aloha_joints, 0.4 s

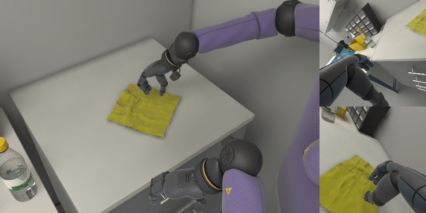R joints 39 65 -50 91 46 -53 44, 505 -468 78, -5 0 -100, 97 -25 -5, 29, tips 17 18 106, 26 62 106, 7 62 106. L joints 49 -1 -74 99 10 -103 76, 407 -76 124, 0 -1 -100, -100 0 0, 83, tips 17 11 104, 26 -92 107, 7 -92 107. Torso joints 473. Camera 414 266 725, 7 -71 -70, -99 -11 1
[0.860, -0.021, -1.284, 1.731, 0.172, -1.793, 1.323, 1.00, 0.017, 0.011, 0.104, 0.026, -0.092, 0.107, 0.007, -0.092, 0.107, 0.675, 1.140, -0.879, 1.585, 0.804, -0.929, 0.768, 0.35, 0.017, 0.018, 0.106, 0.026, 0.062, 0.106, 0.007, 0.062, 0.106, 0.473]

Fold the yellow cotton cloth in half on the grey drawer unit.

[0.860, -0.021, -1.284, 1.729, 0.172, -1.792, 1.322, 1.00, 0.017, 0.011, 0.104, 0.026, -0.092, 0.107, 0.007, -0.092, 0.107, 0.559, 1.169, -0.900, 1.709, 0.734, -0.919, 0.891, 0.35, 0.017, 0.017, 0.105, 0.026, 0.062, 0.106, 0.007, 0.062, 0.106, 0.473]
